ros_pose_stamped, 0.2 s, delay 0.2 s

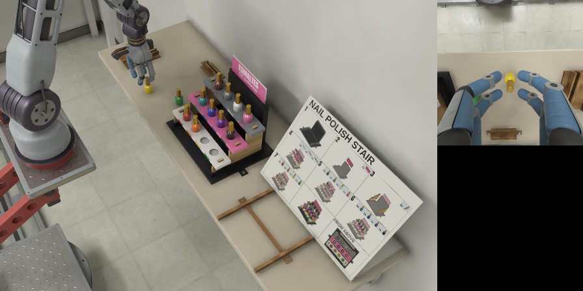R 649 133 83, 0 0 -100, 1 100 0, 26, tips 18 -21 147, 18 21 147, -18 21 147, -18 -22 146. Base. Camera 186 -1072 1215, 35 54 -77, 84 -54 1
pose: {position: {x: 0.6490, y: 0.1332, z: 0.0832}, orientation: {x: -0.007, y: -1.000, z: 0.000, w: 0.002}}
gripper: {position: 0.0256}
thumb: {thumb_x: 0.0185, thumb_y: -0.0207, thumb_z: 0.1467}
index: {index_x: 0.0184, index_y: 0.0209, index_z: 0.1470}
middle: {middle_x: -0.0184, middle_y: 0.0213, middle_z: 0.1465}
ring: {ring_x: -0.0184, ring_y: -0.0223, ring_z: 0.1464}
base: {forward: 0.0000, left: 0.0000, turn_left: 0.000}

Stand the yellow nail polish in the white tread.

pose: {position: {x: 0.6494, y: 0.1331, z: 0.0648}, orientation: {x: -0.008, y: -1.000, z: 0.000, w: 0.002}}
gripper: {position: 0.0098}
thumb: {thumb_x: 0.0185, thumb_y: -0.0128, thumb_z: 0.1467}
index: {index_x: 0.0184, index_y: 0.0118, index_z: 0.1465}
middle: {middle_x: -0.0184, middle_y: 0.0136, middle_z: 0.1465}
ring: {ring_x: -0.0184, ring_y: -0.0161, ring_z: 0.1463}
